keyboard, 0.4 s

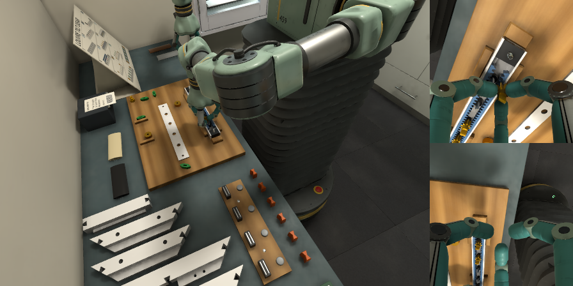R -132 463 854, 0 100 0, 100 0 -2, 22, tips 0 -19 133, 16 9 133, -17 10 133. L -77 547 557, -1 100 0, -15 0 -99, 13, tips 0 15 133, 12 -7 133, -13 -8 133. Base. Camera 1368, -6 77 64, 100 8 0

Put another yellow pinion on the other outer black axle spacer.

L> d4 f2 w4 x13
